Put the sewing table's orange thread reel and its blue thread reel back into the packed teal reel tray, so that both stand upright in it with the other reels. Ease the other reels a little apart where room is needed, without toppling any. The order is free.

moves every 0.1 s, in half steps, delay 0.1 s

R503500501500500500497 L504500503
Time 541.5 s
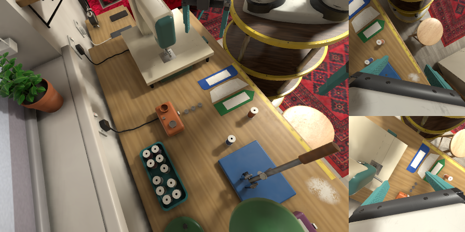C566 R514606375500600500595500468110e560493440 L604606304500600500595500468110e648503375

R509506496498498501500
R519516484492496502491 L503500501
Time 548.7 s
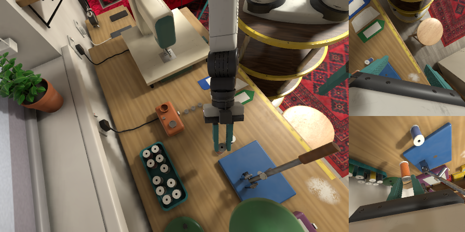C566 R522638276502571430600500503027e529530393 L603606304500600500595500468110e648503375

R403498460
R403498460
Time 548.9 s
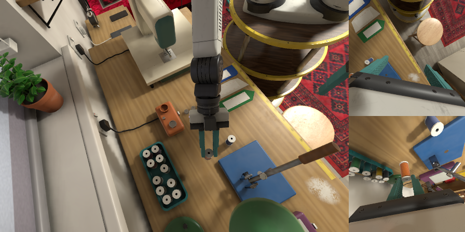C566 R511638272502571430600500503027e522537394 L603606304500600500595500468110e648503375

R408500462
R415502466
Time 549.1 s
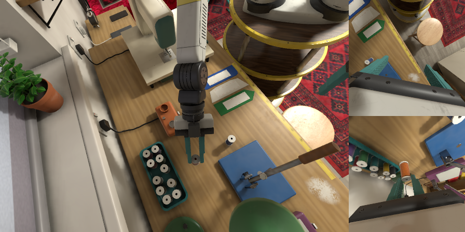C566 R500638267502571430600500503027e516545394 L603606304500600500595500468110e648503375

R428504470
R439508476
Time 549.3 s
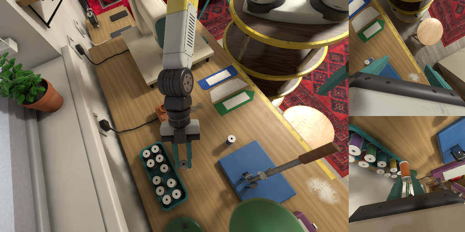C566 R490638264502571430600500503027e513553392 L603606304500600500595500468110e648503375

R454510482
R467510487
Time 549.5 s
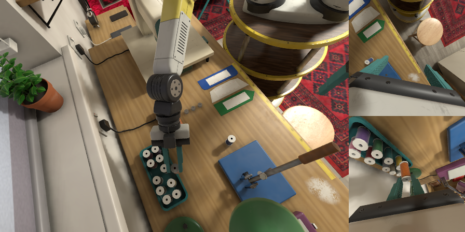C566 R482640261502571429600500503027e511563389 L603606304500600500595500468110e648503375

R486504494
hold
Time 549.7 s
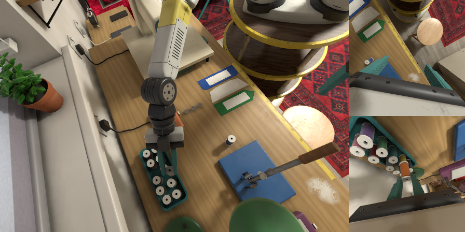C566 R480641259502571429600500503027e511566388 L603606304500600500595500468110e648503375

hold
R505498502
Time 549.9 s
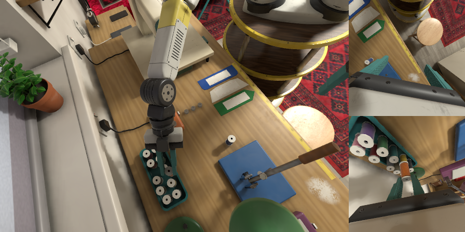C566 R480640259502571429600500503027e511566388 L604606304500600500595500468110e648503375

hold
hold
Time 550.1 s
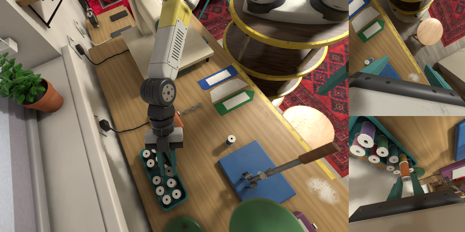C566 R480640259502571429600500503027e511566388 L604606304500600500595500468110e648503375

R504504500
R505510497
